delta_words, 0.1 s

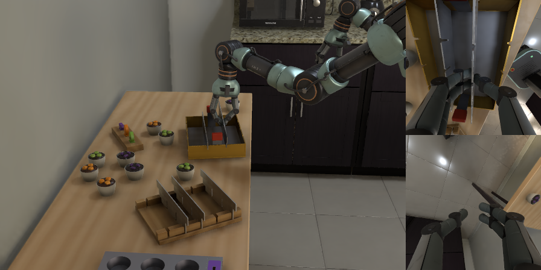R 463 597 1880, -29 96 5, -89 -25 -38, 19, tips 0 -19 146, 12 18 147, -12 17 147. L 56 676 1543, -9 99 -6, 99 9 5, 0, tips 0 6 145, 12 -7 146, -12 -6 146. Base. Camera 756, -1 43 90, 100 2 0

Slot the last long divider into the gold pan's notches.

R right 0 tipaway 0 open 1t500500500i500499500m500500500 L down 11 away 3 tipnear 3 open 1t500473483i500522487m500524486 B500500500
